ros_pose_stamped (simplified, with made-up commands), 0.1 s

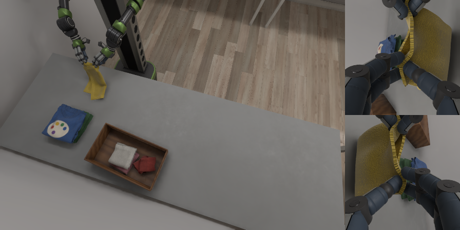R 377 -27 941, 77 53 -34, 41 0 91, 0, tips 0 -7 147, 12 6 147, -12 7 148. L 378 61 941, 78 -53 -34, -41 0 -91, 0, tips 0 7 147, 12 -6 148, -12 -6 148. Base. Camera 887 732 1835, -33 -9 -94, -28 96 1
right_pose: {position: {x: 0.3774, y: -0.0271, z: 0.9410}, orientation: {x: 0.464, y: 0.675, z: 0.535, w: 0.206}}
right_gripper: {position: 0.0000}
right_thumb: {thumb_x: 0.0000, thumb_y: -0.0073, thumb_z: 0.1468}
right_index: {index_x: 0.0115, index_y: 0.0062, index_z: 0.1474}
right_middle: {middle_x: -0.0115, middle_y: 0.0066, middle_z: 0.1482}
left_pose: {position: {x: 0.3780, y: 0.0610, z: 0.9414}, orientation: {x: -0.465, y: 0.675, z: -0.534, w: 0.207}}
left_gripper: {position: 0.0000}
left_thumb: {thumb_x: 0.0000, thumb_y: 0.0073, thumb_z: 0.1467}
left_index: {index_x: 0.0115, index_y: -0.0059, index_z: 0.1478}
left_middle: {middle_x: -0.0115, middle_y: -0.0055, middle_z: 0.1477}
base: {forward: 0.0000, left: 0.0000, turn_left: 0.000}

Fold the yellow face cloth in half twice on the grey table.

right_pose: {position: {x: 0.3611, y: -0.0275, z: 0.9252}, orientation: {x: 0.464, y: 0.675, z: 0.535, w: 0.205}}
right_thumb: {thumb_x: 0.0000, thumb_y: 0.0077, thumb_z: 0.1398}
right_index: {index_x: 0.0115, index_y: -0.0047, index_z: 0.1425}
right_middle: {middle_x: -0.0115, middle_y: -0.0061, middle_z: 0.1426}
left_pose: {position: {x: 0.3624, y: 0.0610, z: 0.9263}, orientation: {x: -0.465, y: 0.675, z: -0.533, w: 0.207}}
left_thumb: {thumb_x: 0.0000, thumb_y: -0.0080, thumb_z: 0.1394}
left_index: {index_x: 0.0115, index_y: 0.0062, index_z: 0.1424}
left_middle: {middle_x: -0.0115, middle_y: 0.0056, middle_z: 0.1426}
base: {forward: -0.0001, left: 0.0000, turn_left: 0.000}
